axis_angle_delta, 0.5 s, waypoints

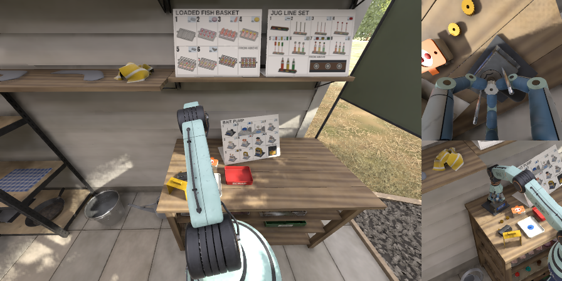R 71 -656 82, 1 1 -100, 38 -92 0, 18, tips 0 -18 132, 15 8 132, -15 9 132. Base. Head -90 38. Camera -26 123 718, 0 -79 -61, -100 0 0

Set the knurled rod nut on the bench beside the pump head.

position: 0.1 0.3 6.4; gripper: 0.4; thumb: 0.0 0.4 -0.2; index: -0.6 -0.3 -0.3; middle: 0.6 -0.3 -0.4
base: 0.0 0.0 0.0
